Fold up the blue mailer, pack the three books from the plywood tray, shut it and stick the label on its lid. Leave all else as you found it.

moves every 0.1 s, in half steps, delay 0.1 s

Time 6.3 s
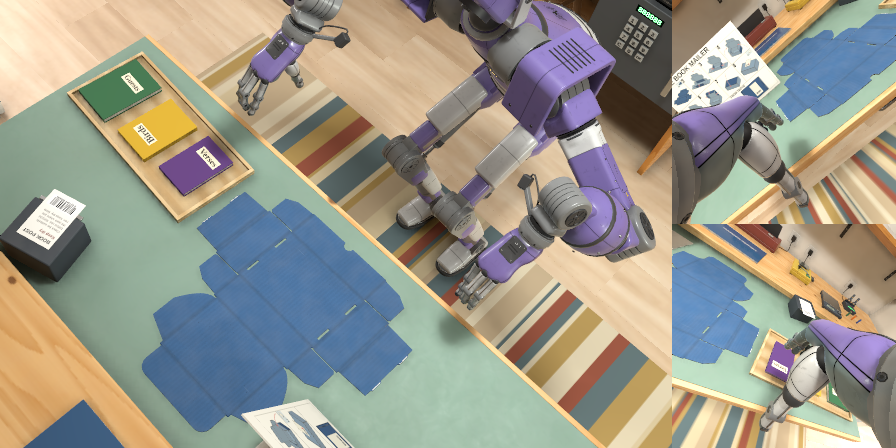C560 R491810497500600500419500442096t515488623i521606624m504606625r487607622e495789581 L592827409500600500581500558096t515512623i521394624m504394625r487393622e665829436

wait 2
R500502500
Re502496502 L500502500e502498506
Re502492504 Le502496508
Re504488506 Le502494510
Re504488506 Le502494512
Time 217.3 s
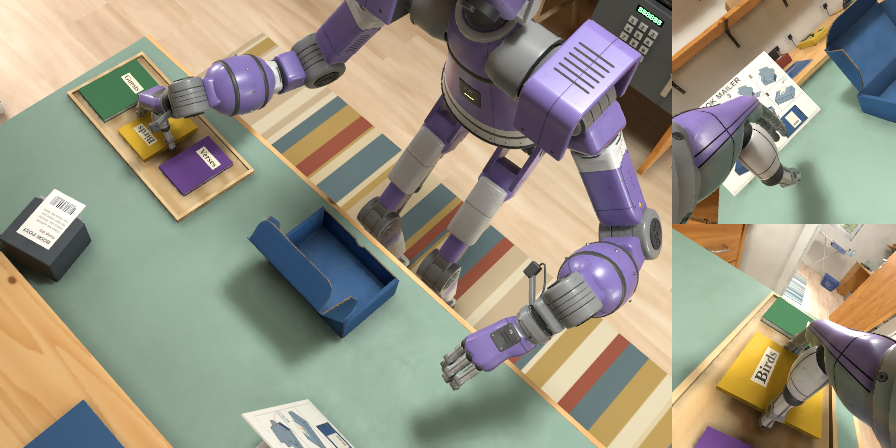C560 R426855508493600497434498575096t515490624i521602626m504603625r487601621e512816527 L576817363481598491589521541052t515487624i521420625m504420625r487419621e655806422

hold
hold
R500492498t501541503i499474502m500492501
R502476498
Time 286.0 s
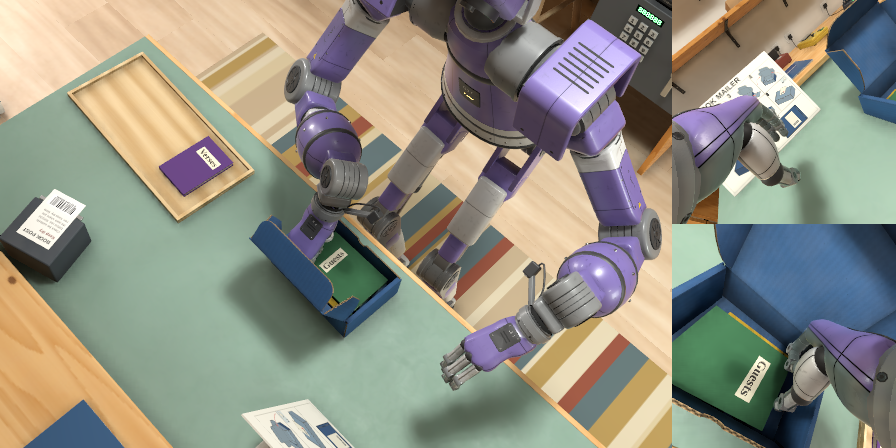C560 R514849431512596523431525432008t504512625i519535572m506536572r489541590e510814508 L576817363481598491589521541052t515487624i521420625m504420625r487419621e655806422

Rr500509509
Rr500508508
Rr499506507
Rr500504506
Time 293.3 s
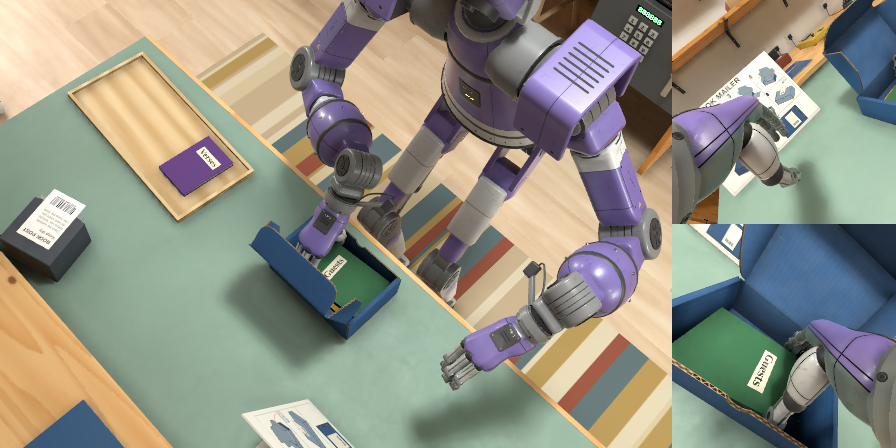C560 R517852428500600500436500423096t515489622i521606624m504606625r487606622e512816519 L576817363481598491589521541052t515487624i521420625m504420625r487419621e655806422

Rt500503502m500499500r500498500
Rt500513503i499491503m500495501r500495500
Rt500525504i499484504m500491501
Rt500525503
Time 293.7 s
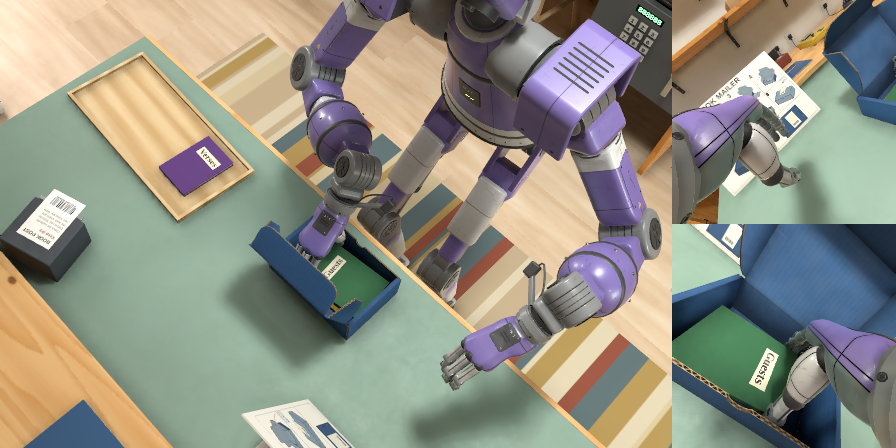C560 R517852428500600500436500423096t515489623i521606624m504605626r487603622e512817520 L576817363481598491589521541052t515487624i521420625m504420625r487419621e655806422

Rt500522503i500482504m500488500r500498500
Rt500522504i500485503m500489500r500494500
Rt500520504i500486503m500490500
Rt500519505i500489503m500492501
Rt500519504m500493500
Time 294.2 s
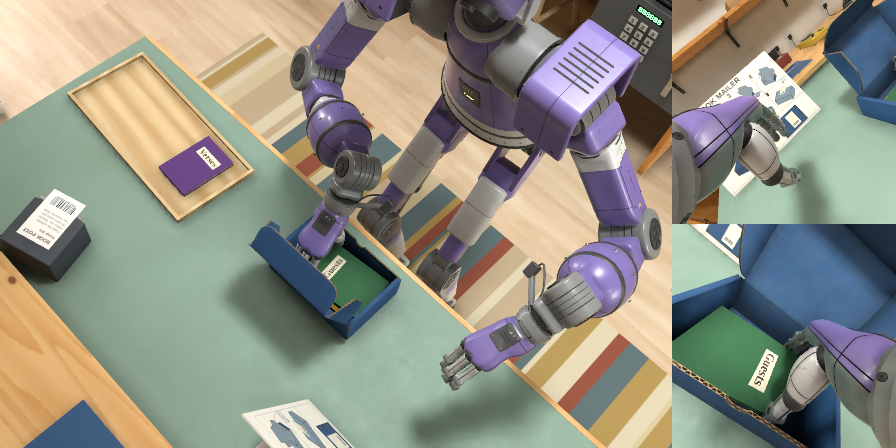C560 R517852428500600500436500423096t515488623i521603625m504603625r487596622e512816519 L576817363481598491589521541052t515487624i521420625m504420625r487419621e655806422

Rt500518504i500490502
Rt500517504
R498502502t500516504i500490503m500493501
R494500504498502502500
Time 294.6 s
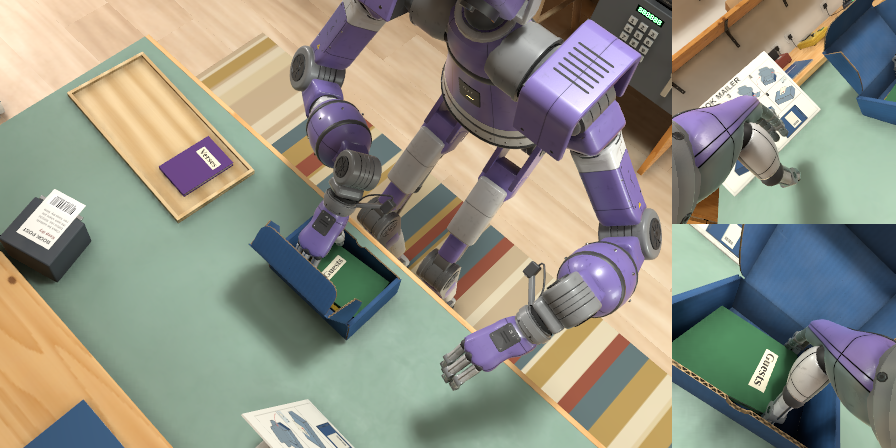C560 R517852428500600500436500423096t515488623i521604625m504604625r487596622e512816519 L576817363481598491589521541052t515487624i521420625m504420625r487419621e655806422

R490498508498506502500
R486500510496510504500i499491502
R486500510496510504500t499516504m500494500
R486500508498508504500e496498510
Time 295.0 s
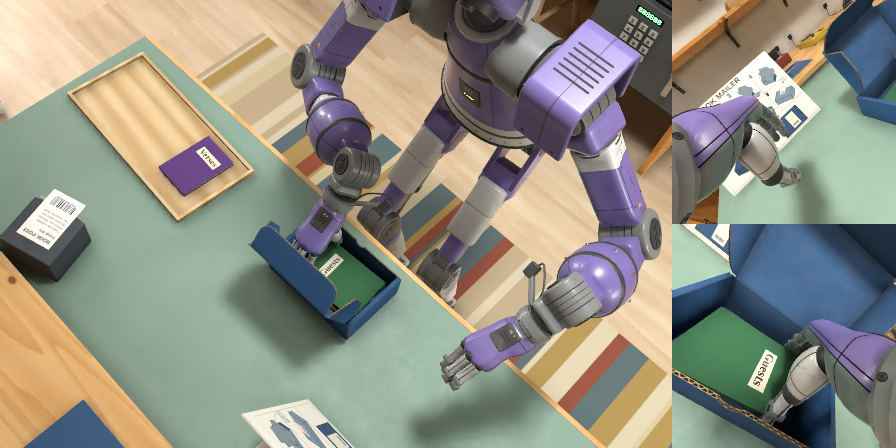C560 R515852429499600498432498427096t516487623i521603625m504603626r487596622e513817521 L576817363481598491589521541052t515487624i521420625m504420625r487419621e655806422

R492502506e494498506
R496502502
hold
Ri500494501m500496500
Rt499513503i500496501m500497500
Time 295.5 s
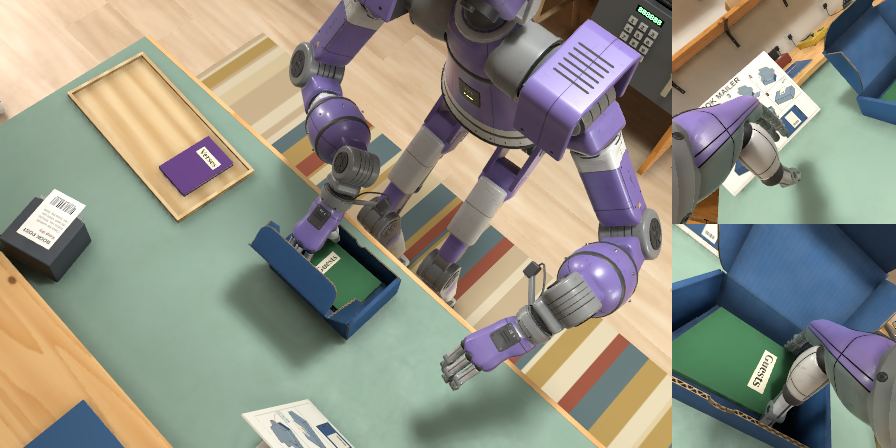C560 R513852430498600498430497428096t516486622i521602625m504602625r487596622e512816522 L576817363481598491589521541052t515487624i521420625m504420625r487419621e655806422

Rt500504501i500499500m500499500
Rt500499500i500501500m500501500r500501500
R500500500498500500500i500502500m500502500r500502500
Rt500499500i500503499m500503500r500503500
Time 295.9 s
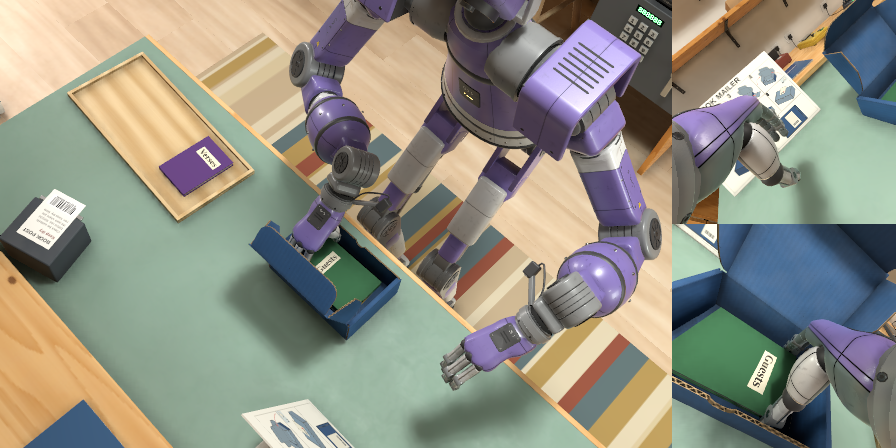C560 R513852431498600498430497428096t516484622i521602625m504602625r487596622e512816522 L576817363481598491589521541052t515487624i521420625m504420625r487419621e655806422

Rt500498499i500503499m500503500r500503500
Rm500503500
Rt500497499i500503499m500504499
Ri500501500m500504499
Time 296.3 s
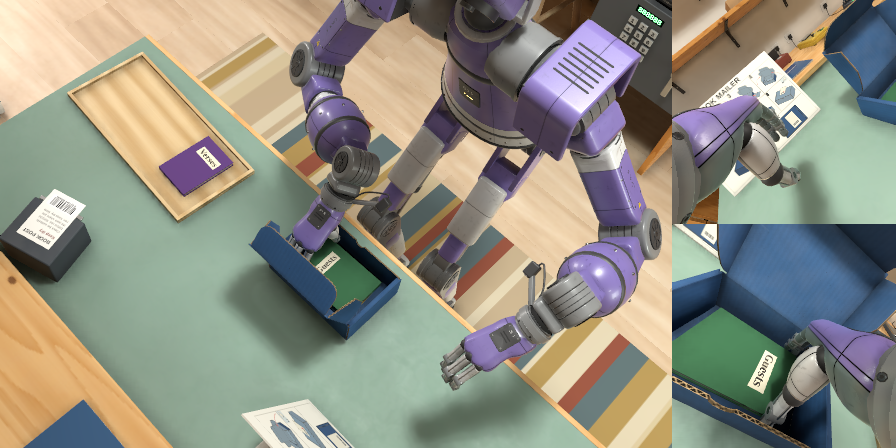C560 R513852431498600497430497429096t516485622i521605624m504603626r487599622e512816522 L576817363481598491589521541052t515487624i521420625m504420625r487419621e655806422

Rt500496498
Ri500499500m500505499
Rt500495498
R500488500m500505499
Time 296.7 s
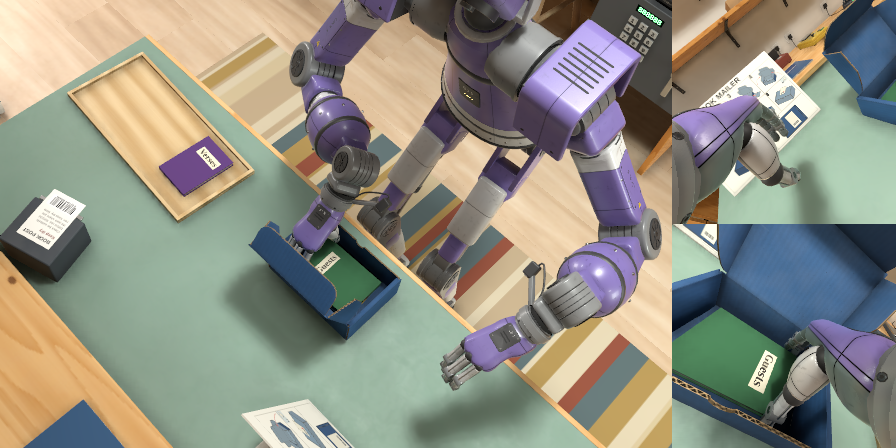C560 R513852430498600497430497429096t515485622i521605624m504604626r487599622e512816522 L576817363481598491589521541052t515487624i521420625m504420625r487419621e655806422

R500472500t501494497
R500448498t501493497m499505498
R500432504
R502428524496496498500t500492496
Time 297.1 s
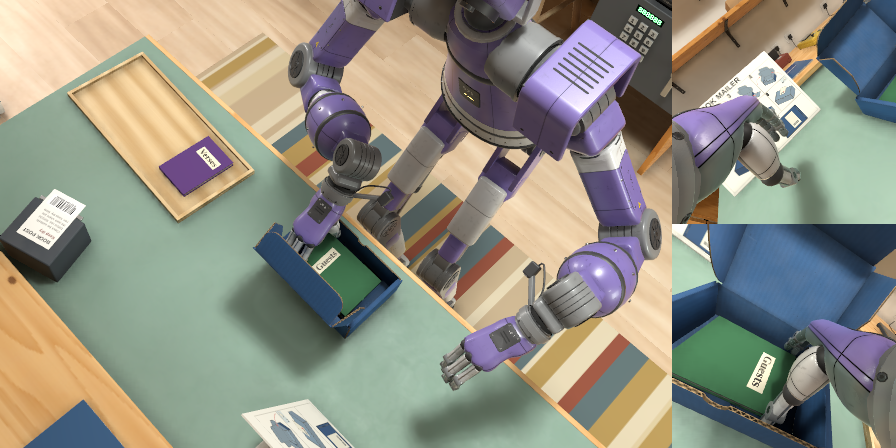C560 R513844430498600497430496429096t516485622i521605624m504605625r487599622e511816521 L576817363481598491589521541052t515487624i521420625m504420625r487419621e655806422

R500436546494488498500m500504499e468480540
R488464566496476498500t499502501i500501500m500501500r500504500
R474488572500466498500t499507504m500499501r500508499
R460502566502462498500i500501500m500498501r500508499
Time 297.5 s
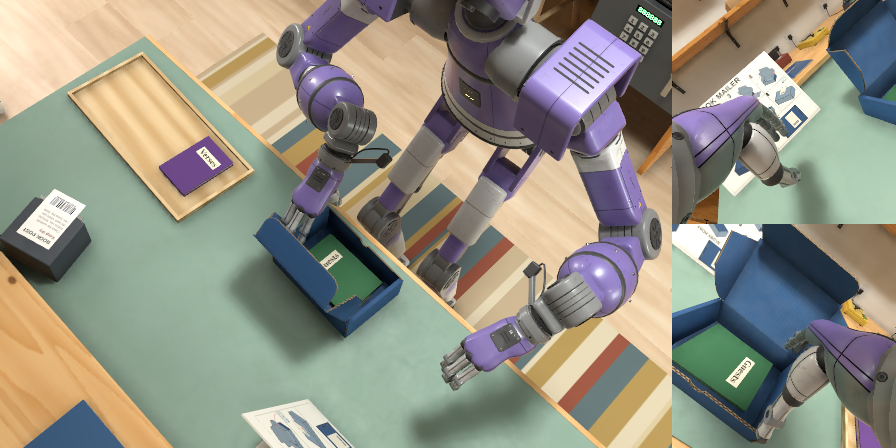C560 R512834441499600493440494420096t515480620i521606624m504609624r487602622e505812529 L576817363481598491589521541052t515487624i521420625m504420625r487419621e655806422

R450502554502462498500t500504502r500506499
R442502548502462498500
R436500544502462498500
R434500542500462498500r500499500
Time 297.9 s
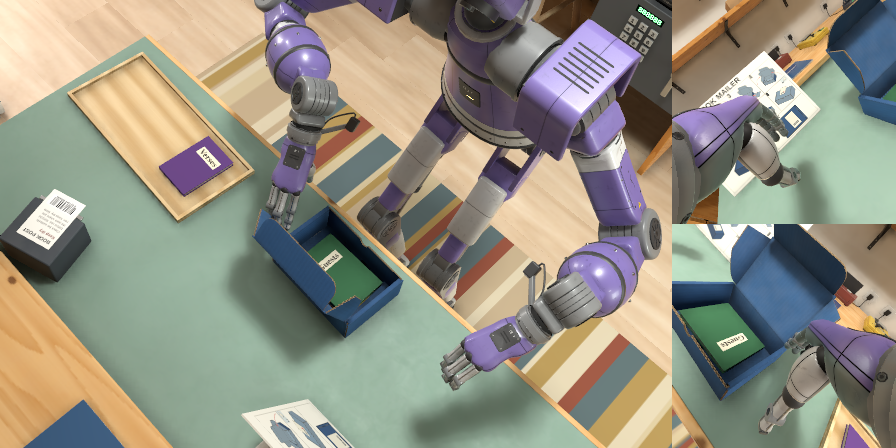C560 R502834453502600495465496407096t515485622i521606624m504607625r487609621e494796549 L576817363481598491589521541052t515487624i521420625m504420625r487419621e655806422

R434500542500462498500
R432500542502462498500t500501500
R432500542502462498500
R434502542500462498500
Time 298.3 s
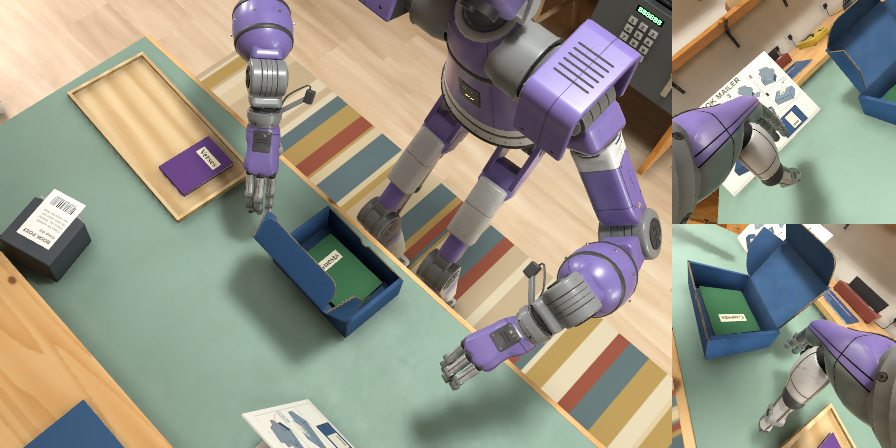C560 R488834461504600497492498400096t515487622i521606624m504607625r487608621e486776560 L576817363481598491589521541052t515487624i521420625m504420625r487419621e655806422

R434502542500462498500
R434502542502462498500
R434500540502462498500
R436500540500460498500
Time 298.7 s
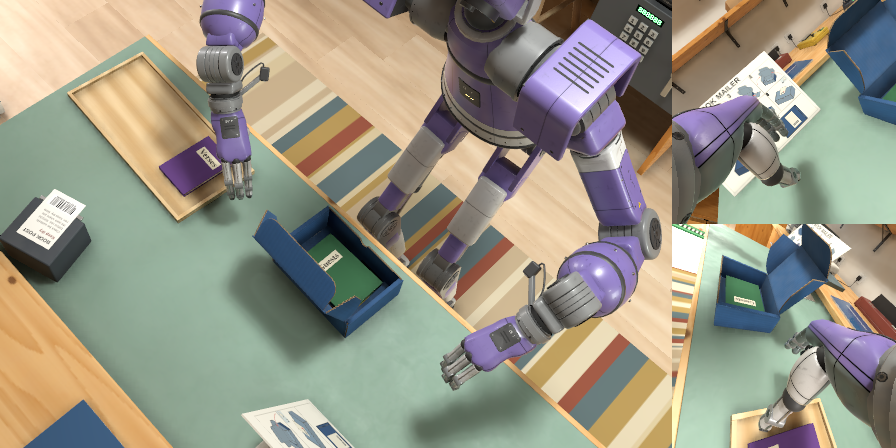C560 R474834471505600499520498402096t515487622i521606624m504607625r487608621e484766562 L576817363481598491589521541052t515487624i521420625m504420625r487419621e655806422

R440500540500460498500
R436500542502460500500
R436500542502460500500
R438502540502460500500i500501500
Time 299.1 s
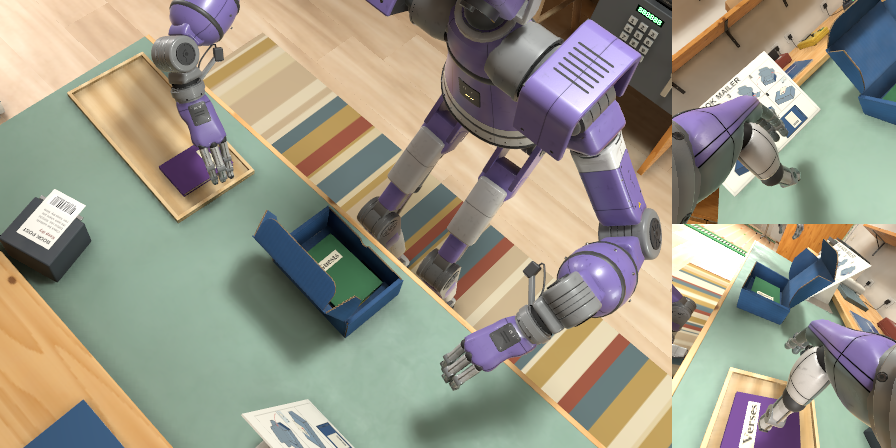C560 R461834480506600501547498412096t515487622i521606624m504607625r487608621e482769559 L576817363481598491589521541052t515487624i521420625m504420625r487419621e655806422

R442502538502464500500
R464500524502478500500
hold
hold
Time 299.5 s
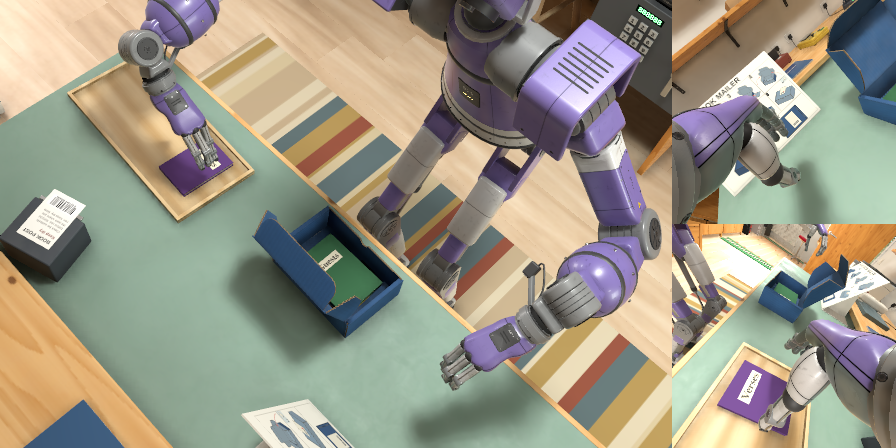C560 R451834486507600502564497423096t515487622i521606624m504607625r487608621e480773552 L576817363481598491589521541052t515487624i521420625m504420625r487419621e655806422

hold
hold
hold
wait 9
R500530500500498500500t500503501i500499500m500497500r500497501
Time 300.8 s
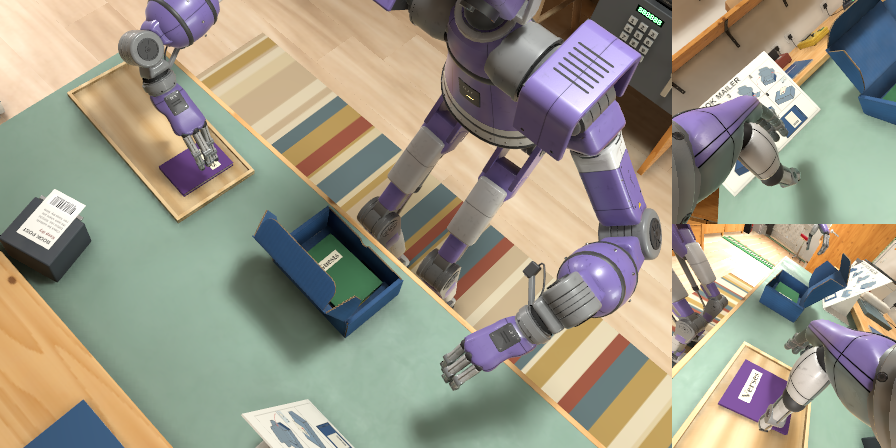C560 R451834486506600503564498423096t515487622i521606624m504607625r487608621e480773552 L576817363481598491589521541052t515487624i521420625m504420625r487419621e655806422

R498562500
R498576498e502530474
R496570498500498500500r500499500
R498552498
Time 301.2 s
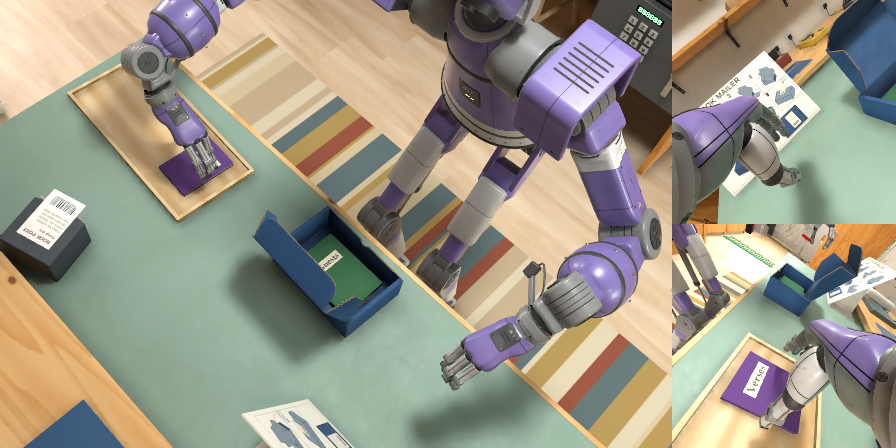C560 R451845486507600503565498424096t516489623i521601626m504605625r488605622e480777548 L576817363481598491589521541052t515487624i521420625m504420625r487419621e655806422

R502540500i500504499
R500528500
R500524500
R498514500
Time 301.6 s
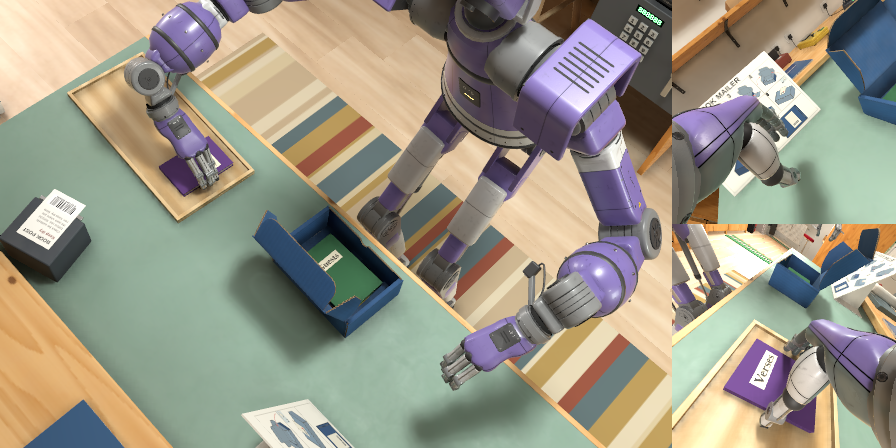C560 R451854486507600503565498424096t516490623i521603625m504604625r488605622e481782544 L576817363481598491589521541052t515487624i521420625m504420625r487419621e655805422

hold
R500502500
hold
Rt499507501i500497501m500496501r500498500
Rt499509501i500495501m500494501r500495500
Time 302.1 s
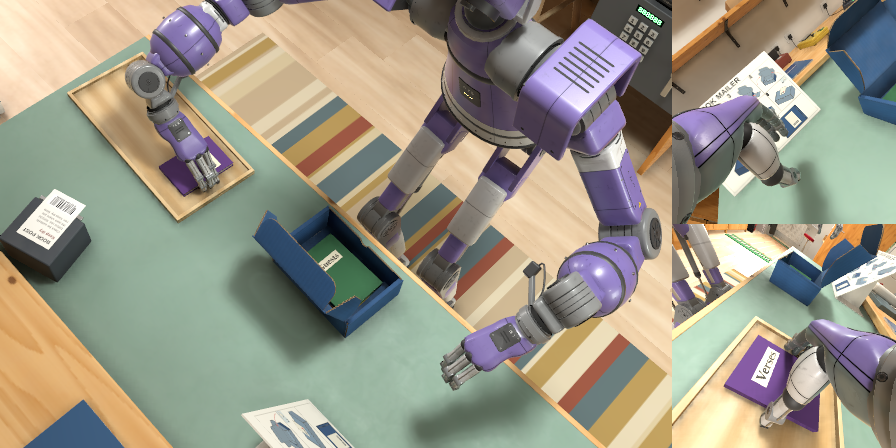C560 R451855486507600503565498424096t516490623i521604625m504604625r488605622e481783543 L576817363481598491589521541052t515487624i521420625m504420625r487419621e655805422

hold
Rt500501500i500496500r500496500
Ri500501500m500495500r500495500
hold
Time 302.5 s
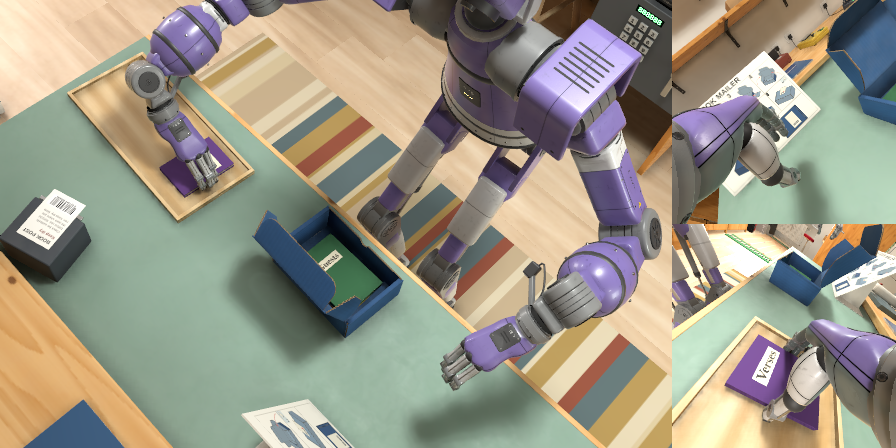C560 R451855486507600503565498424090t515496624i521599626m504602625r488599622e481783543 L576817363481598491589521541052t515487624i521420625m504420625r487419621e655805422

Rm500495500r500501500
Ri500501500m500494501r500501500
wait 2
Ri500502499m500495500
hold
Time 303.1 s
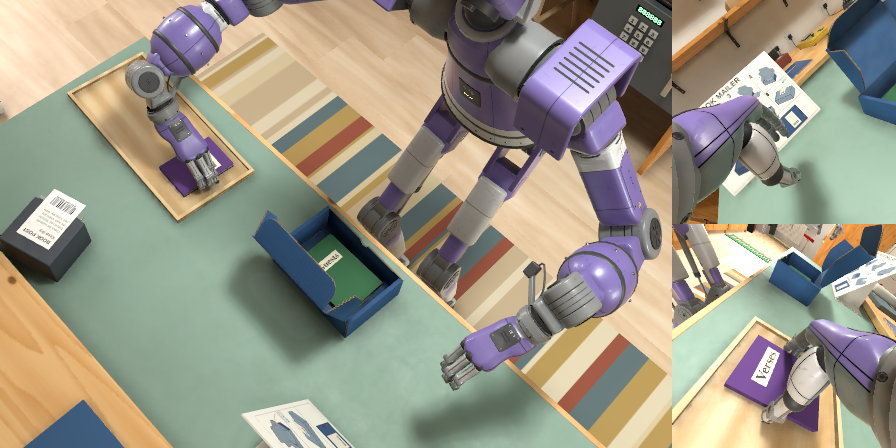C560 R451855486507600502565497424091t515495624i521602625m504598625r487599622e481783543 L576817363481598491589521541052t515487624i521420625m504420625r487419621e655805422

Rt500508501i500499500m500498500r500499500
Rt501524502i500492502m500495501r500497500
Rt501538499i500485502m500490500r500495501
Rt502542498i500482503m500487500r500494501
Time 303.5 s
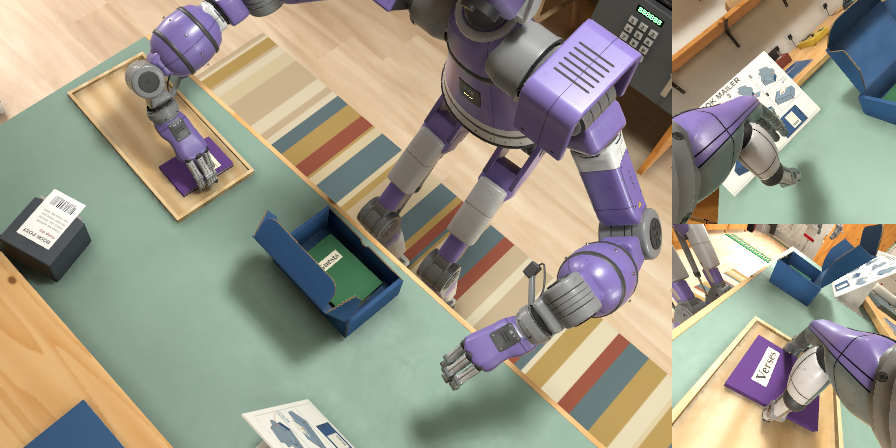C560 R451855486507600503565498424086t515497624i521599626m504598625r488598621e481783543 L576817363481598491589521541052t515487624i521420625m504420625r487419621e655805422

Rt502541497i499481503m500487500
Rm500487500
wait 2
R500490500
R500472500
R500442500
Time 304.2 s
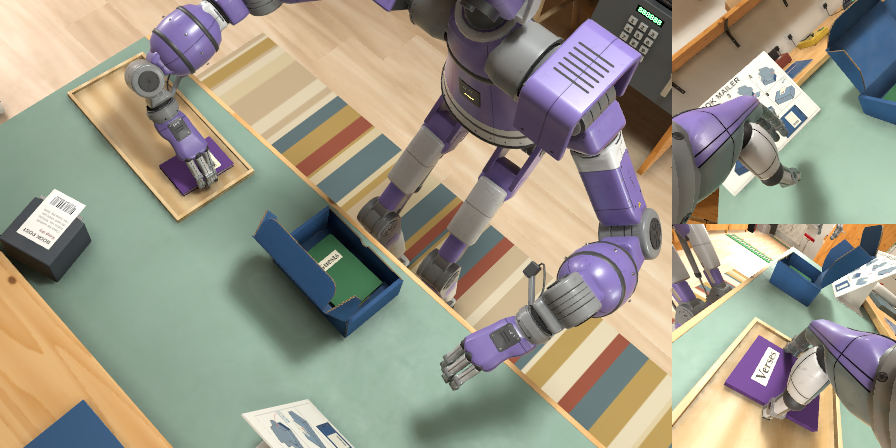C560 R451854486507600503565498424084t516498625i520598627m504597625r487597622e481782544 L576817363481598491589521541052t515487624i521420625m504420625r487419621e655805422

R502422500500502500500
R518430494500510500500
R540450488500518500500t500540497
R562470482498528500500
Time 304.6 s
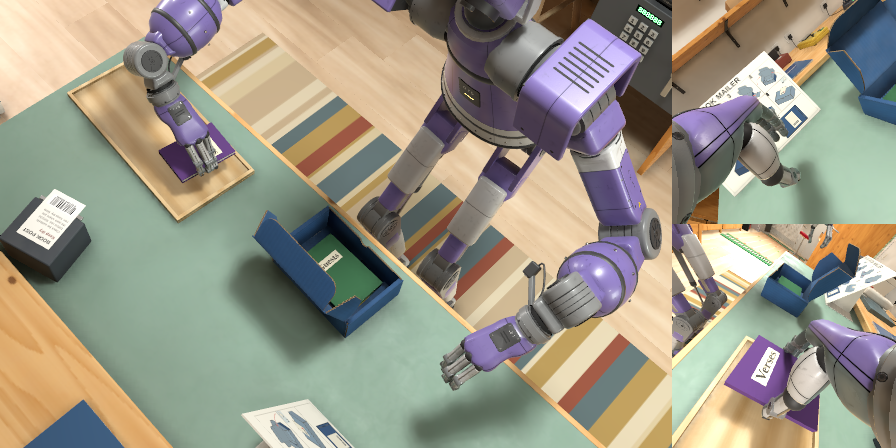C560 R453840485506600503561499421084t516498625i520598627m504597625r487597622e481776550 L576817363481598491589521541052t515487624i521420625m504420625r487419621e655805422

R578486476498536498500e514452558
R586494474496538498500
R588494474496538500500
R588494474498538500500
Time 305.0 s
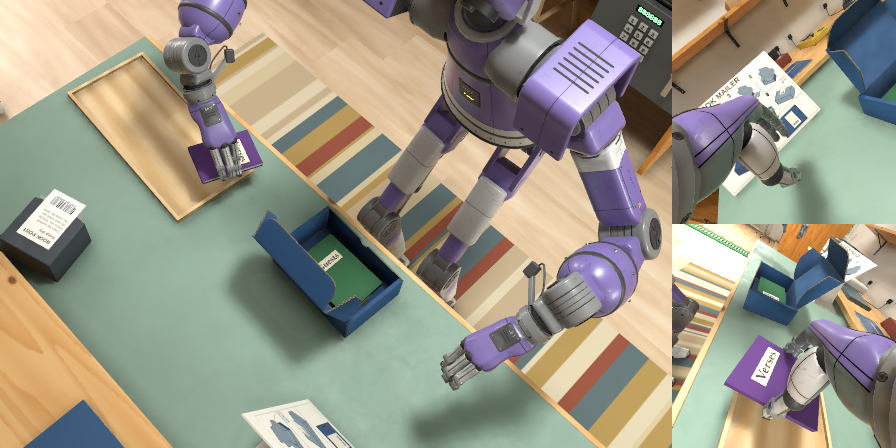C560 R469837480506600500540498408084t516498625i520598627m504597625r487597622e483766562 L576817363481598491589521541052t515487624i521420625m504420625r487419621e655806422

R588494472498540498500t499540497i500482503
R586496474496538498500
R582494474496536500500
R580494472496536498500
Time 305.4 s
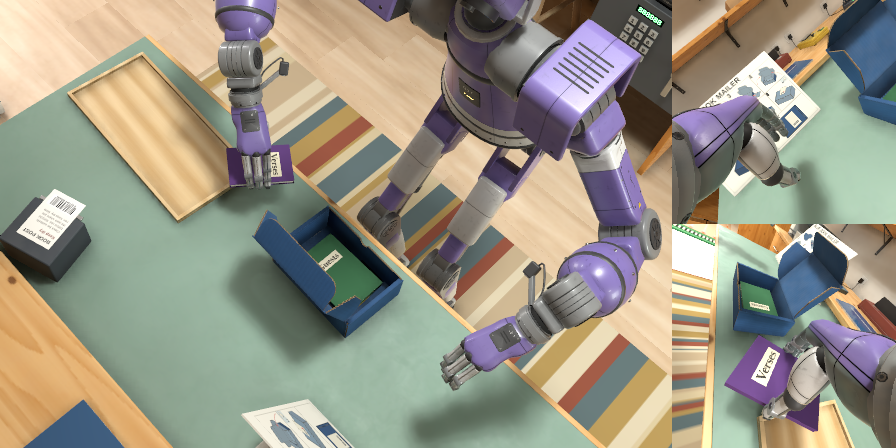C560 R488836474506600497513497401084t515498625i520598627m504597625r487597622e485760567 L576817363481598491589521541052t515487624i521420625m504420625r487419621e655806422

R578494464496538498500
R568494452498538500500
R554492440498540502500
R546492434496540500500
